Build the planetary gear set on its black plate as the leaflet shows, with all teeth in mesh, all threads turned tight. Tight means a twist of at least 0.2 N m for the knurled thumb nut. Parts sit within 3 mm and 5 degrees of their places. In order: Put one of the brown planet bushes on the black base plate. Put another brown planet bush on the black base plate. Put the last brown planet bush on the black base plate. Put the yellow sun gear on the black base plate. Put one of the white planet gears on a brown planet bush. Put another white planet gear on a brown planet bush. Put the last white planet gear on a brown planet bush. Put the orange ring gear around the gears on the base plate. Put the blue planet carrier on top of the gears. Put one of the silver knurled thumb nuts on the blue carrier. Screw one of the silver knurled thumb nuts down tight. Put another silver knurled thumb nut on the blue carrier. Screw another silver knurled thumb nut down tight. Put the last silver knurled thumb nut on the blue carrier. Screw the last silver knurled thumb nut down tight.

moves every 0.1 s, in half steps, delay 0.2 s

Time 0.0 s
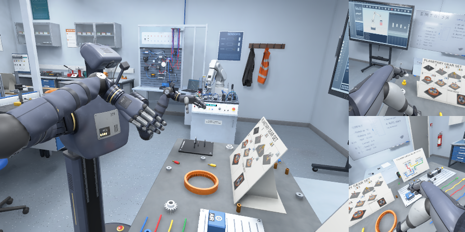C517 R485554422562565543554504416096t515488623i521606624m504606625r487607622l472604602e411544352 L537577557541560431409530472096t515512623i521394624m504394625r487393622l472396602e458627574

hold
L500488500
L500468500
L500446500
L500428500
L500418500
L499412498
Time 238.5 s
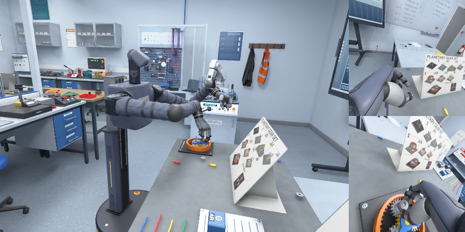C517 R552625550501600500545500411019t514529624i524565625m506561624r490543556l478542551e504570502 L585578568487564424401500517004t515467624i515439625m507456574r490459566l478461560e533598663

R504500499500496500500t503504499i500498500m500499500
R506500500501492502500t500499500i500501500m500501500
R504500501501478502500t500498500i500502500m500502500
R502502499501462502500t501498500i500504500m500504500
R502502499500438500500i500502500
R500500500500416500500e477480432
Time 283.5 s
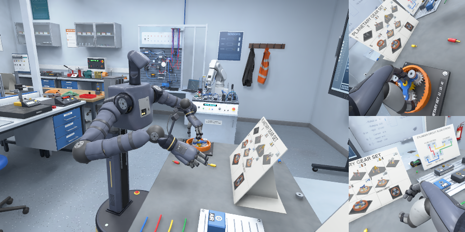C517 R532604447559564549564500423035t515522624i524571625m506572625r490540566l479539560e411600446 L537624556500600500434500575055t515489625i523419625m506418625r490460566l479461559e539602648

L462500467i502500500
L461500476i501503501
L461500491i500504500
L467500508i499504500m501506499
L478500523m500508499
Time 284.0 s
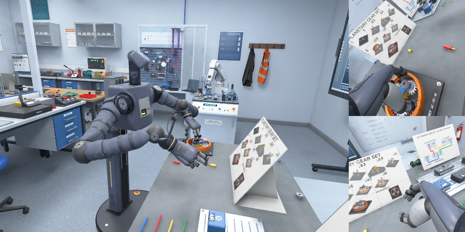C517 R532604447559564549564500423035t515522624i524571625m506572625r490540566l479539560e410600446 L529624547500600500434500575061t515489625i525414626m506412626r490460566l479461559e540605637

L490502531m500509499e497494527
L511500536m499509499
L529500538m498505499
L542502538m498502499
L544504529m498497501
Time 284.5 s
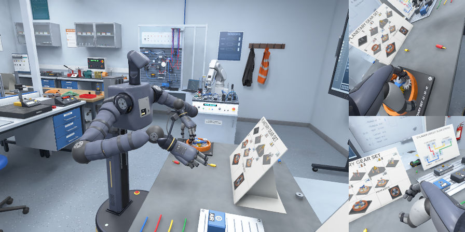C517 R531604447559564549564500423035t515522624i524571625m506572625r490540566l479539560e410600446 L526624553500600500435500576054t515489624i524417625m509423624r490460566l479461559e539603645

L542502510m499496501
L533502492i499493500m499496501
L524502478i500492501
L512502470i501491500
L500502458i502492500
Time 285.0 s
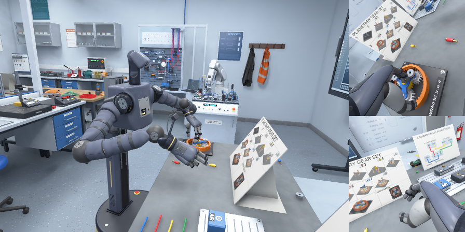C517 R531604447559564549564500423035t515522624i524571625m506572625r490540566l479539560e411600446 L536624557500600500434500575053t515489625i522422625m506419625r490460566l479461559e538602650

L489500451i502496500m501499500
L490498467i501499500
Li500503500
hold
Li500503500
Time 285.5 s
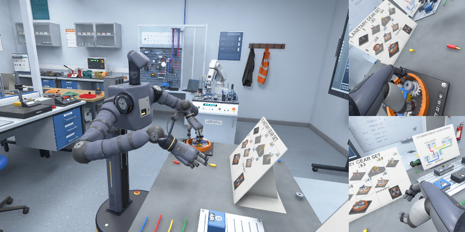C517 R531604446559564549564500423035t515522624i524571625m506572625r490540566l479539560e410600446 L535624548500600500434500575058t515489625i524413625m507417625r490460566l479461559e540603640

L500500500i500502500
hold
L497500503
L490500514
L480500509
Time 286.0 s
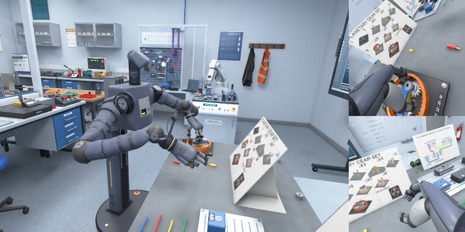C517 R531604447559564549564500423035t515522624i524571625m506572625r490540566l479539560e410600446 L535624548500600500434500575057t515489625i524417625m507417625r490460566l479461559e540603640

L469500490
L461500486
L463500498m500505500
L471500515m500508500
L482500526m499508499
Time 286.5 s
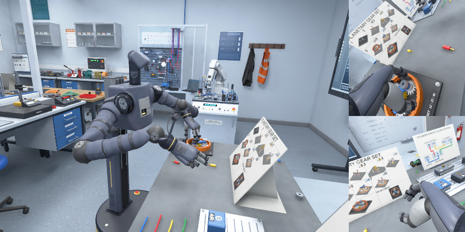C517 R532604447559564549564500423035t515522624i524571625m506572625r490540566l479539560e410600446 L529624547500600500434500575060t515489625i524417625m507411626r490460566l479461559e540605637

L500502534m499510499e497490533
L520502537m498508499
L537502538m497506499
L545502535
L544504520m498497501
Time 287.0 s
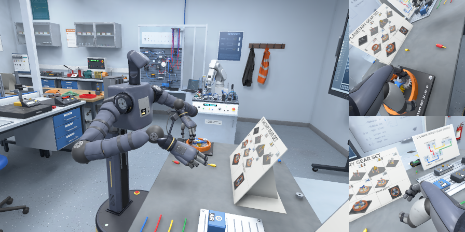C517 R531604447559564549564500423035t515522624i524571625m506572625r490540566l479539560e410599446 L527624554500600500435501576053t515489625i524417625m508424624r490460566l479461559e538603646

L539502501i499494500m500495501
L529502485i499492500
L518502474i500491500m501497500
L505502462i501491500
L493500451i501494500
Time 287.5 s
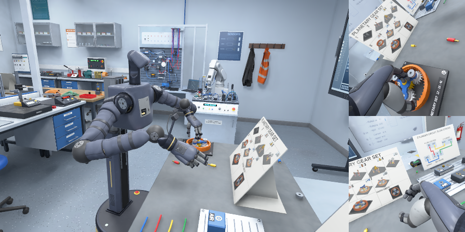C517 R531604447559564549564500423035t515522624i524571625m506572625r490540566l479539560e411599446 L536624557500600500434500575054t515489625i522421625m506418625r490460566l479461559e538602649

L489498457i501498500
Li500502500
Li500504500
L501500502
hold
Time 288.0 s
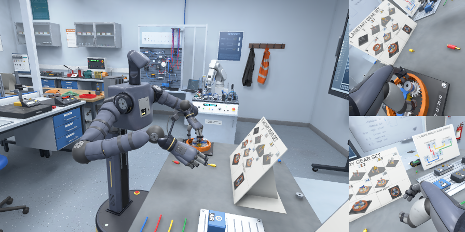C517 R531604447559564549564500423035t515522624i524571625m506572625r490540566l479539560e410599446 L535624548500600500434500575058t515489625i523414625m506418625r490460566l479461559e540603640

L495500504
L490500512
L480500509
L469500492
L463500486i500502500
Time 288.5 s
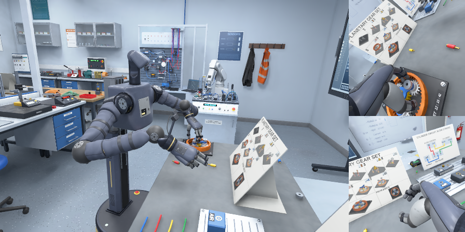C517 R531604447559564549564500423035t515522624i524571625m506572625r490540566l479539560e410599446 L534624549500600500434500575057t515489625i523416625m506417625r490460566l479461559e540604641

L463500497
L471500513m500508500
L482500528m500508499
L500502534m499509499
L520502537m498509499
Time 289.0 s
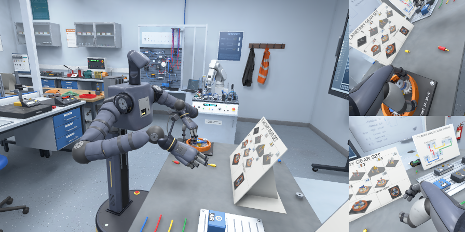C517 R531604446559564549564500423035t515522624i524571625m506572625r490540566l479539560e410599446 L526624549500600500435500576059t515489625i523417625m508412626r490460566l479461559e539605639

L537500544e495480562
L546502549
L548502534m499496501
L544502505m500495501
L535500479
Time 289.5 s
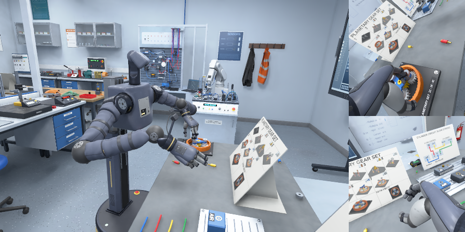C517 R531604447559564549564500423035t515522624i524571625m506572625r490540566l479539560e411600446 L532624560500600500434500576053t515489625i524419625m506423625r490460566l479461559e537601653

L524498461
L504500454m500499500
L482500451
L476500462
L485498482
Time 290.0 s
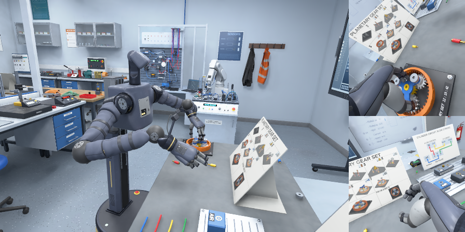C517 R532604447559564549564500423035t515522624i524571625m506572625r490540566l479539560e411600446 L538625552500600500434500575056t515489625i524418625m506418626r490460566l479461559e540603643

hold
hold
hold
hold
L505502492500490500500t500496500i500504500m500505500
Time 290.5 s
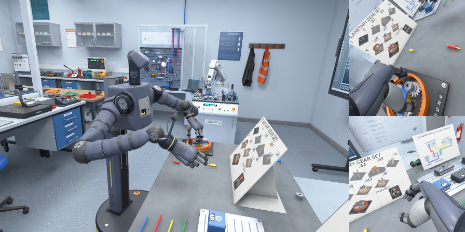C517 R531604447559564549564500423035t515522624i524571625m506572625r490540566l479539560e410600446 L535624548500600500434500575056t515489625i524418625m506418626r490460566l479461559e540603640

L512504487500478500500t500488500i500512500m500512500
L509504490500472500500t500499500i500502500m500502500
L503502497500466500500t500494499i500502500m500502499r500500499
L500500500500446500500t500498500i500503500m500504500r500499500e501506449
L498500501500426500500t500496500i500505500m500505500e509488431
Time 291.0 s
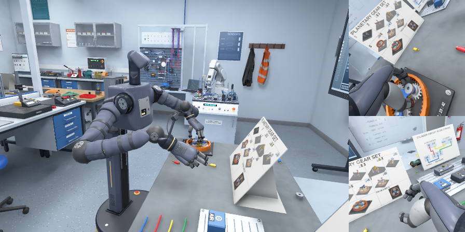C517 R531604447559564549564500423035t515522624i524571625m506572625r490540566l479539560e410600446 L537625546500600500422500563044t515483625i524424625m506424626r490460566l479461559e540605634

L497500497502424499500t500496500i500505500m500505500e528440430
L499498496502428499500t500497500i500501500m500501500e543382437
L503498501502440499500t500493499i500503500m500504499r500500498l500500499e535374449
L501498504500456500500t500499500i500501500m500501500r500501500l500500501e515410460
L499498504500466500500t500495499i500503499m500503499r500500499l500500499e506442470
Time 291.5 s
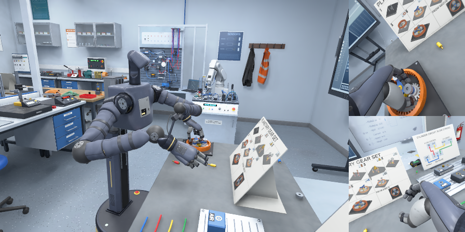C517 R531604447559564549564500423035t515522624i524571625m506572625r490540566l479539560e410600446 L537625545500600500400500503033t515477624i524429625m507429625r490459566l479461559e547586617

L501498502501472502500t500502500i500499500m500499500r500500501l500500501e501458474
L502500499501480502500i500499500e499472481
Lm500498501
L500500500
hold
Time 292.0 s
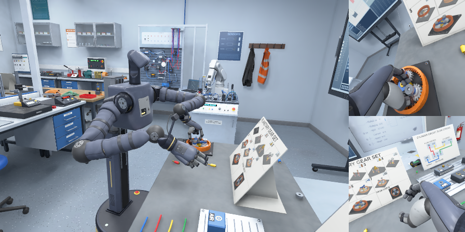C517 R531604447559564549564500423035t515522624i524571625m506572625r490540566l479539560e410599446 L537625546500600500403500476031t515476624i524430625m506431625r490460566l479461560e548576612

hold
L500500500500504500500t500496501i500504501m500505500e501488502
L499500498500512500500e501476504
L498500501500524500500t500495500i500505500m500505500e506456517
L499500503500536500500t500499500i500507500m500506500e505442526
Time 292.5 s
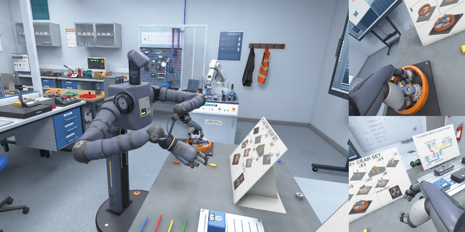C517 R531604447559564549564500423035t515522624i524571625m506572625r490540566l479539560e410599446 L537625546500600500402500479028t515475625i524432626m506432626r490460566l478461560e548573612

L501498502500556500500i500507500m500505500
L501500502500576500500t500498499i500502499m500500499
L498500501498584501500t501485496i499505497m500504497r500500499l500500499
L498498501498582501500t502474492i498511496m499509496r500500497l501500497
L500498500498566501500t503468488i497516494m499514494
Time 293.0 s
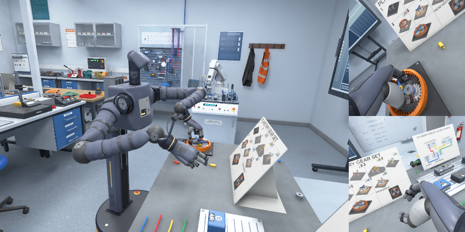C517 R531604447559564549564500423035t515522624i524571625m506572625r490540566l479539560e411600446 L537625546500600501405500530022t516474625i524436626m506437625r490460566l478461560e549564627

L499498498498548501500t502470488i497517494r500500497l501499497
L499498498500526500500t502473490i498517494m500511495r500500497l501500497
Lt501479493i499514496m501508497r500500497l500500498
Lr500500497l500500498
Lt501476491i498515495m500510496r500500497l500500498
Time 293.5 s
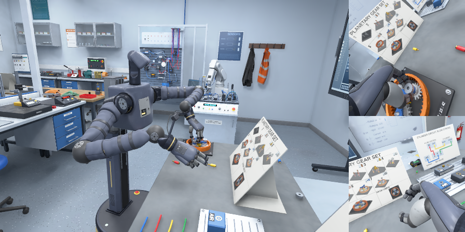C517 R532604447559564549564500423035t515522624i524571625m506572625r490540566l479539560e411600446 L537625546500600500428500569018t516470624i524436626m505439624r490460561l479460555e548565638

L497498499498502501500t502471489i497517494m499512495l500499498
L497498499500512500500t503470488i497518494m499513494r500499498l500499498
L499498498500522500500
L500498500500528500500t503473490i497516494m500511495r500499498l500499499
L498498501500528500500t504471489i497517494m500511495r499499499l500499499
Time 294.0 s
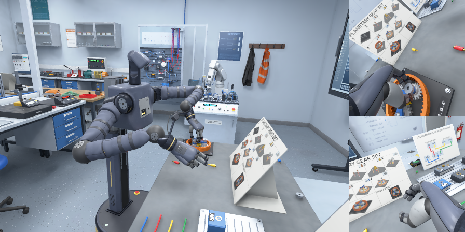C517 R532604447559564549564500423035t515522624i524571625m506572625r490540566l479539560e411600446 L537625546500600500433500574018t515470624i525436626m506439625r490459558l479459552e548565641

L497498499500518500500t504473490i497516494
Lt503477492i497514495m500508496r499499499
Lt504474490i497516494m500510495r500498499
Lt504471489i497517494m500511495
L497498499498502501500t504470487i497518493m500512494
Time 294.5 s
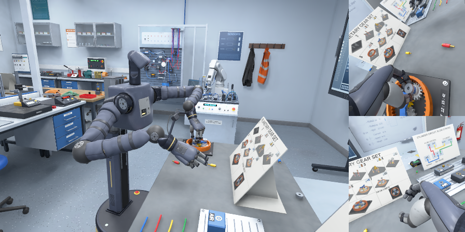C517 R532604447559564549564500423035t515522624i524571625m506572625r490540566l479539560e410600446 L537625546500600500445500584018t515471624i524436626m506439625r490457556l478458551e547564644

L497498499498514501500t504470488m500512495e498492511
L497498499500528500500
L497498499500538500500
L496498499500538500500
L496498499500524500500
hold
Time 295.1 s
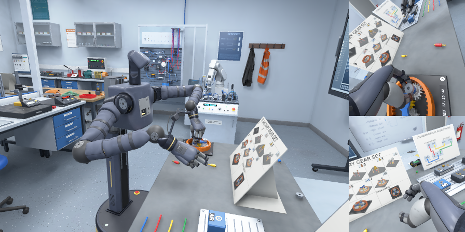C517 R532604447559564549564500423035t515522624i524571625m506572625r490540566l479539560e410600446 L537625546500600500465500594018t516470624i524436626m507439625r490457556l478458551e546563647

hold
L496498499501512502500
L496498499501524502500
L494498502500530500500
L494498502500530500500
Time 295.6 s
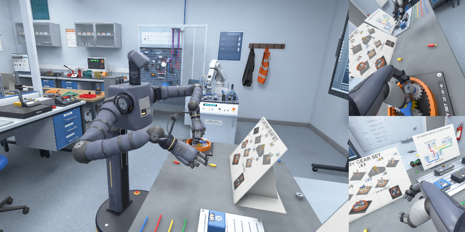C517 R532604447559564549564500423035t515522624i524571625m506572625r490540566l479539560e410600446 L538625546500600500478500598018t516470624i524436626m506440625r490457556l478458551e546562648

L494498500500518500500e500494500
hold
L494498502501502502500
hold
hold
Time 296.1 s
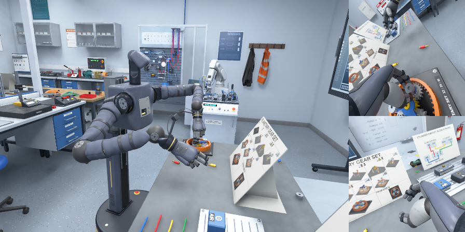C517 R532604447559564549564500423035t515522624i524571625m506572625r490540566l479539560e410599446 L538625546500600500494500600018t517470624i524436626m506440625r490457556l478458551e546561648

L494498502500512500500
L494498502500524500500
L494498502500530500500
L492498501501530502500t499470488i496520493m499510495
L492498503501520502500
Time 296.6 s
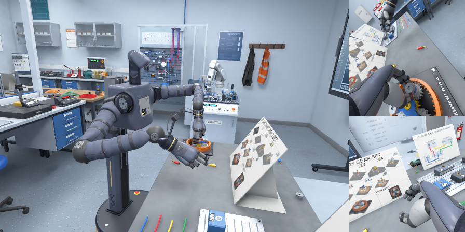C517 R532604447559564549564500423035t515522624i524571625m506572625r490540566l479539560e410599446 L538625546500600499506500600017t518470624i524435626m506440625r490457556l478458551e546562648

L492498503
hold
hold
L492498503502510499500t497471488i499521492
L492498503502518499500
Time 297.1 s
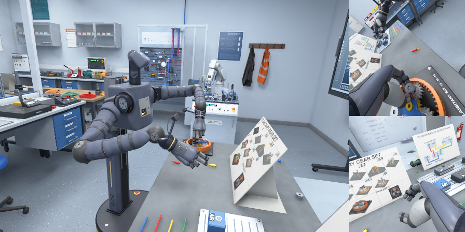C517 R532604447559564549564500423035t515522624i524571625m506572625r490540566l479539560e410599446 L538625546500600499517501599017t519470624i522435626m505441624r490457556l478458551e546563648

L494498502501524502500
L494498502501524502500
L494498502500516500500t496471488
Le501494496
hold
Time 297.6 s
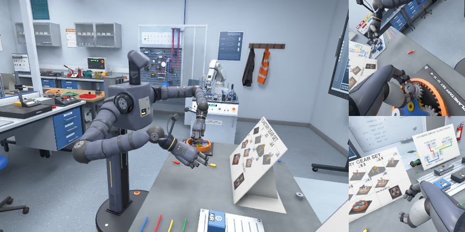C517 R532604447559564549564500423035t515522624i524571625m506572625r490540566l479539560e410599446 L537625546500600499533501594017t519470624i525436626m505440625r490457556l478458551e547566646

Lt495471488
L496498501503502501500
L497498503503510501500
L497498503500518500500
L496500501500522500500
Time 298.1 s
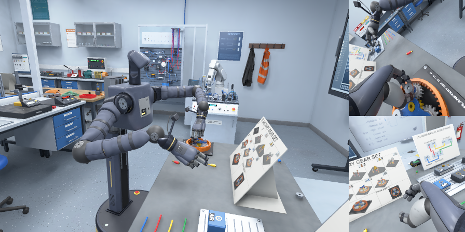C517 R532604447559564549564500423035t515522624i524571625m506572625r490540566l479539560e410599446 L537625546500600500535500594017t518470624i525436625m505439625r490457556l478458551e547565646

L496500501500524500500t494471488m501511495
L497498503500516500500
hold
hold
hold
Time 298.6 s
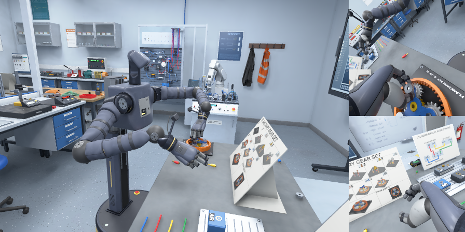C517 R532604447559564549564500423035t515522624i524571625m506572625r490540566l479539560e410599446 L537625546500600499549501587017t518470624i525436625m506439625r490457556l478458551e547568644

L497500503503494501500t496485495i498510497m500506497
L497498503503486501500t501500500i500501500m500501500
L497498503500486500500t500501500i500498500m500499500
L497500503500488500500t500502500i500497500m500498500
L499500503502490499500t500503500i500496500m500497500
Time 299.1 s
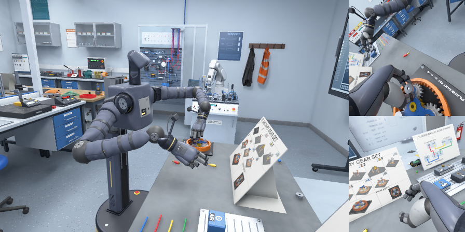C517 R531604447559564549564500423035t515522624i524571625m506572625r490540566l479539560e410599446 L537625546500600499542501591021t518472625i525435626m506437625r490457556l478458551e547567645

L499500503502494499500t499507500i500493500m500493500r500501502l500501501
Lt499505500i500496500m500492500r500504503l500501503
L500500500500498500500t498503500i499498500r500501505l500501503
Lm500498500r500501503l501501505
Lr500499505
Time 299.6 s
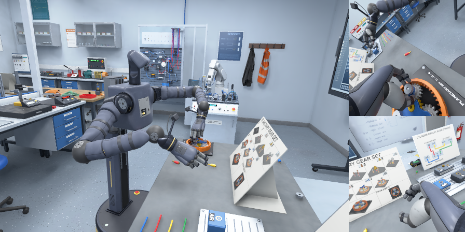C517 R531604447559564549564500423035t515522624i524571625m506572625r490540566l479539560e410599446 L537625546500600500537500593035t517478625i524428626m506428625r490460559l478459553e547566646

L501496502l500500503
L500478500r500499503l500500502
L500454500r500500502e498474501
L500430500e497464503
L500412500r500501501l501500501e495458504
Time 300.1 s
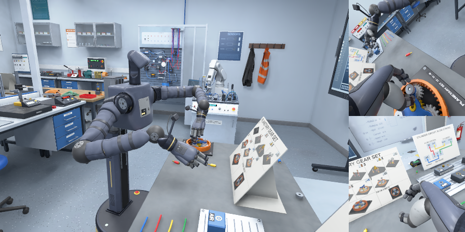C517 R531604447559564549564500423035t515522624i524571625m506572625r490540566l479539560e410600446 L537620546500600500537500593035t516478625i524429626m506428625r490459564l478460558e547563646

L500402500r500501501e494458502
L500398500l500501501e494458500
L500396500e493456498
L500396500e493456492
L500404500e493460492
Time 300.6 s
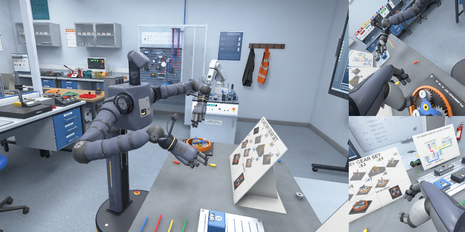C517 R531604447559564549564500423035t515522624i524571625m506572625r490540566l479539560e410600446 L537593546500600500537500593035t515478625i524429626m506428625r490460566l478461560e545551646

L500414500e492464490
L500428500e493470492
L500446500e495476491
L500470500
hold
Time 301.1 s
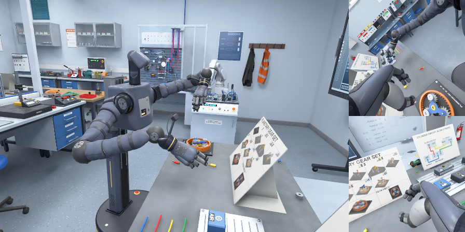C517 R531604447559564549564500423035t515522624i524571625m506572625r490540566l479539560e410599446 L537571546500600500537500593035t516478625i524429626m506428625r490460566l478461560e543542644

hold
hold
R500496500 L500496500
R500486500e500488500 L500486500e500488500
R500472500e500472500 L498472501e501472502
R498460501e500460500 L498460501e501460502
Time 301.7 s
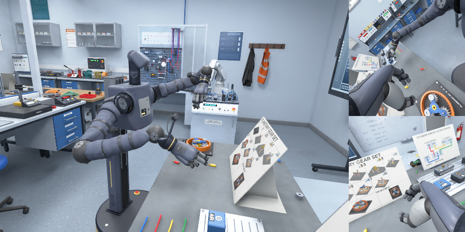C517 R531604447559564549564500423035t515522624i524571625m506572625r490540566l479539560e411598446 L537570546500600500537500593035t516478625i524429626m506428625r490460566l478461560e543540643

R498450501e502456499 L499452503e500456500
R500446500e503454497 L500446500e499454498
R500454500e502458499 L500454500e499458498
R500460500e500460500 L500460500e500460500
R501460502e500460500 L500460500e500460500
